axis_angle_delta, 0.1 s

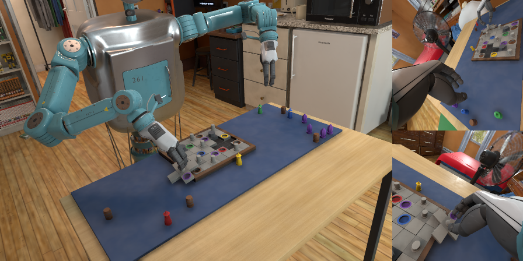R 577 -143 850, 0 29 -96, 100 1 0, 24, tips 15 27 124, 23 66 126, 6 66 126. L 501 309 949, 0 0 -100, -81 59 0, 22, tips 15 -29 124, 24 -65 125, 6 -65 125. Base. Camera 1234 -482 1341, -74 47 -48, 58 81 -11

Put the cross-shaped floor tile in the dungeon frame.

right position: 0.0 0.2 -0.6; thumb: 0.0 0.0 0.0; index: 0.1 -0.1 0.0; middle: 0.0 0.0 0.0
left thumb: 0.0 0.0 0.0; index: 0.1 0.0 0.0
